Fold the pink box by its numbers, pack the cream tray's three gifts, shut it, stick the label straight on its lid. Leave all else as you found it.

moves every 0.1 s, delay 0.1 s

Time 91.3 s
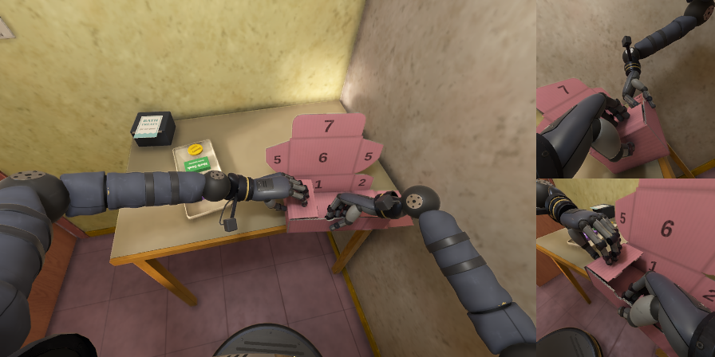C553 R544653326450581468455507589000t513539624i520554625m505550623r489546619l473549609e604621245 L520644334550586505414551489049t508487624i521425625m503422626r487428622l473428610e407582306 E503552

L504506499499504514500t507492500i500503500m501503499r500501500
L504508499499503514500t506488500i500503500m501504499r500501500
L503509499499502513500t505489500
L503509499499501513500t504490500r500501500
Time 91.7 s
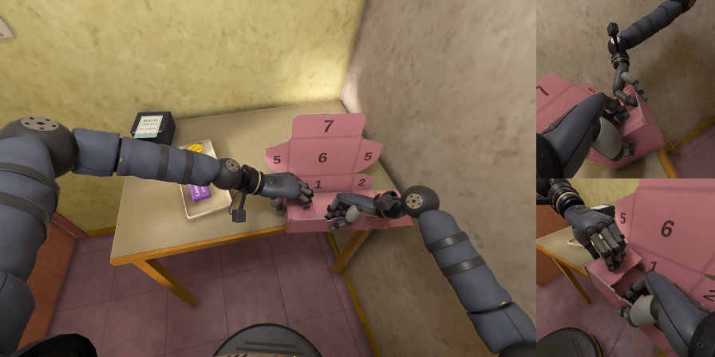C553 R544653326450581468454507589000t513539624i519554625m505550623r489546619l473549609e604621245 L520646334532595502405532493043t510484624i521428625m504425625r487428622l473429610e418564316 E503552

Rt501534483i500479490 L504511499499501514500t503492500i500502500
L504511500499501514500t502493500
L502512502499501513500
L500514505500501512500t501492499i501499500r500501500
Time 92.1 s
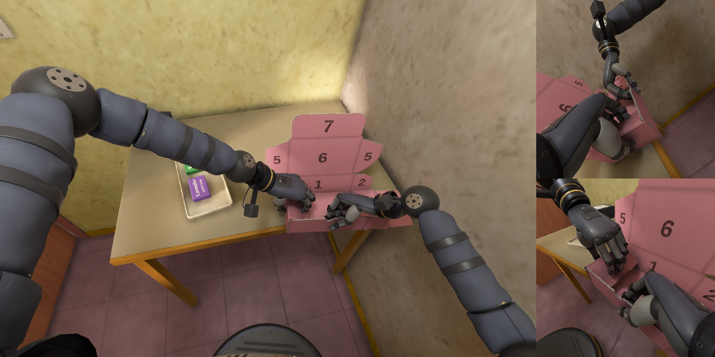C553 R544653326450580468454507589000t513539624i520554625m505550623r489546619l473549609e604621245 L520649335512599501401512494039t512482624i520430625m504426625r487429621l473429610e434550320 E503552

L499516509500500511500t500493499
L499518512500500510500
L498520513500500508500t502494499
R497500501 L496520512500499505500i499502500r500501500
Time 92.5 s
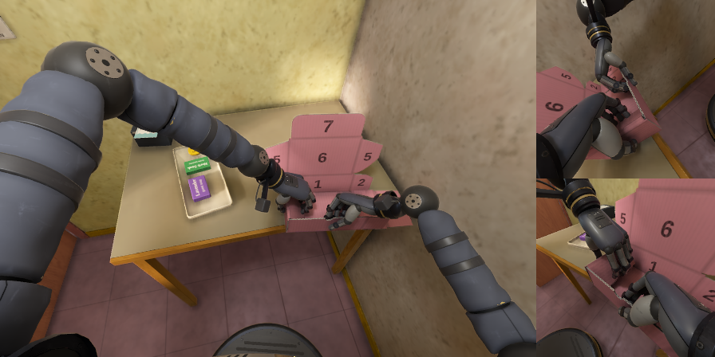C553 R544653327450581469455506589000t513539624i520555625m505551623r489546619l473549609e604621246 L520653338499600500400499495043t515483624i522426625m504424625r487428622l473429610e447546322 E503552

L493518509r500501500
L491517508500499501500
Rt500532484i499477489m500494497 L490516508500499500500t499492500r500501500
L490516508501499500500r500501500
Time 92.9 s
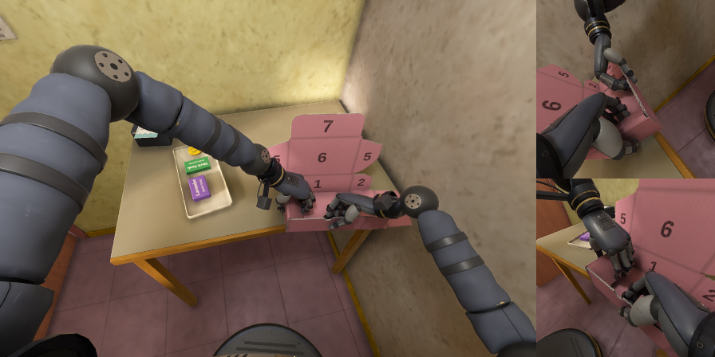C553 R543653327449580469455506589000t514540624i520555626m504552624r489546619l473549609e603621246 L519653339500600500400500496044t517483624i522425624m504424625r488426621l473429610e445547322 E503552

L490515505500499500500
L490514505500499500500r500501500
L489514505500499500500
L489513505500499500500
